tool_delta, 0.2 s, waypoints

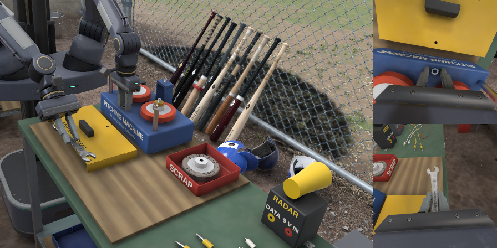R -260 608 913, 50 66 -56, -74 0 -67, 17. L -145 626 1176, 0 100 0, -67 0 75, 30. Base. Camera 736, 6 50 87, 99 -11 0

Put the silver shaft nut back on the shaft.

R500500500500500500483 L500500500500500500470 B500500500
